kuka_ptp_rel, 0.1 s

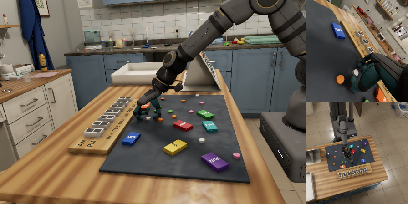R joints 6 30 -2 101 49 23 -69, 569 -11 8, 0 0 -100, 94 33 0, 19, tips 14 17 90, 14 61 92, 5 37 62. Torso joints 504. Base. Camera 418 685 332, 17 -92 -34, -99 -16 -6

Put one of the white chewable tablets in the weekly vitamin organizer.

PTP_REL {A1 0.11, A2 0.15, A3 0.09, A4 -0.07, A5 0.09, A6 -0.06, A7 -0.15}
GRIP(19.5)
